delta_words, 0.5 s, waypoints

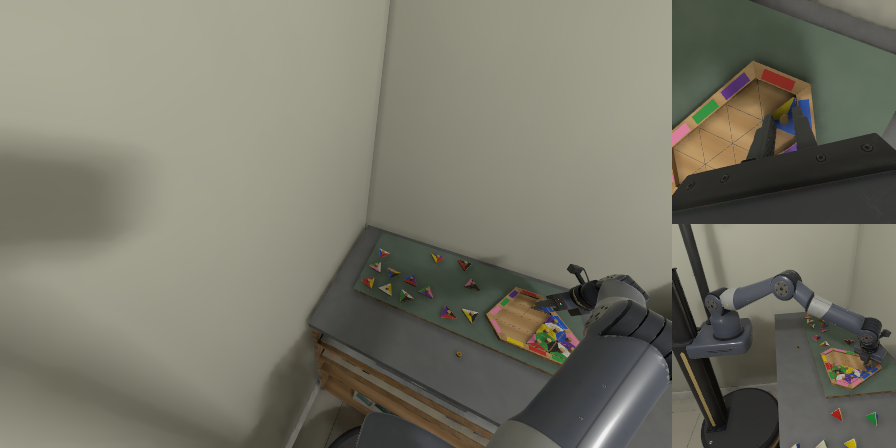R 712 725 414, -8 93 37, 98 1 20, 24. Base. Camera 768, 0 66 75, 100 0 0

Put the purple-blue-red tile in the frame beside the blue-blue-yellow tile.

R left 22 up 23 away 7 tipnear 1 B500500500
